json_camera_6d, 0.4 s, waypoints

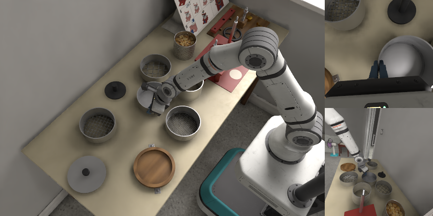R -56 10 1253, -43 41 81, 17 -84 51, 4. Camera 1879, 4 -51 -86
{"arm": {"position": [-0.056, 0.010, 1.253], "rotation": [-0.887, -0.358, -0.292, 0.171, -0.841, 0.514], "gripper": 0.004}}

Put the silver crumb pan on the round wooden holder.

{"arm": {"position": [-0.042, -0.007, 1.186], "rotation": [-0.900, -0.249, -0.357, 0.034, -0.858, 0.513], "gripper": 0.000}}
